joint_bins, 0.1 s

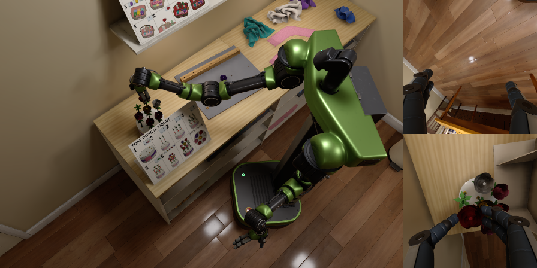R joints 4 58 60 -29 -92 -136, 773 -321 1081, -2 3 -100, -56 83 4, 37, tips 0 -27 145, 12 27 146, -12 27 147. L joints 33 -23 126 -28 -108 -34, 282 427 804, 33 34 -88, -94 6 -33, 126, tips 0 75 145, 12 -74 147, -12 -74 147. Torso joints 605. Base. Camera 546 596 2367, -4 -46 -88, -100 8 1

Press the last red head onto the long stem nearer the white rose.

128 128 128 128 128 128 45 128 128 128 128 128 128 128 128 128 128 128 128 128 128 128 255 128 128 128 128 128 128 128 128 128 128 128 128 128
